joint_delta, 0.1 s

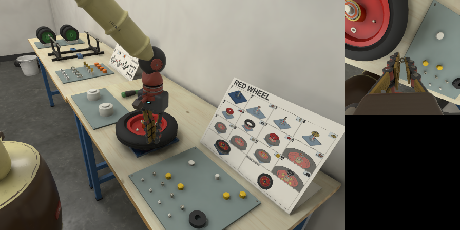R joints -12 13 21 104 -1 41 -39, 540 102 108, 0 -1 -100, 78 -63 1, 12. Torso joints 231. Base. Camera 461 -579 612, 18 84 -52, 98 -19 3

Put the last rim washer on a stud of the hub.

R461509494483507515630497 B500500500
